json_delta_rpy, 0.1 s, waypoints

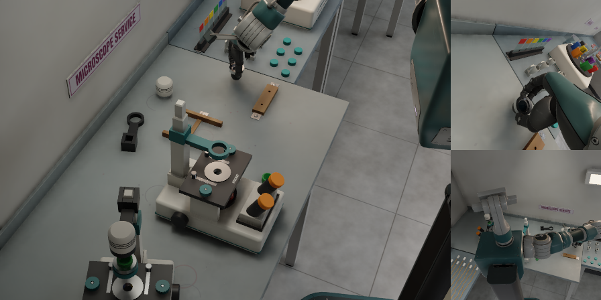R 427 -484 56, 0 0 -100, 21 -98 0, 32, tips 15 23 124, 24 70 125, 6 71 125, -10 41 57, -21 40 52. Base. Camera 385 862 1186, 3 -68 -73, -99 -9 5

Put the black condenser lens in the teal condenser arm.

{"arm": {"position": {"x": -2.6, "y": 28.8, "z": 59.7}, "rotation": {"roll": 0.7, "pitch": 0.0, "yaw": -0.5}, "grip": 0.19, "thumb": {"thumb_x": 1.2, "thumb_y": 16.0, "thumb_z": -4.0}, "index": {"index_x": -1.3, "index_y": -8.2, "index_z": -1.8}, "middle": {"middle_x": 0.0, "middle_y": -8.3, "middle_z": -2.6}, "ring": {"ring_x": -0.1, "ring_y": 0.2, "ring_z": -0.4}, "little": {"little_x": 0.0, "little_y": 1.0, "little_z": -0.8}}, "base": {"forward": 0.1, "left": 0.0, "turn_left": 0.0}}
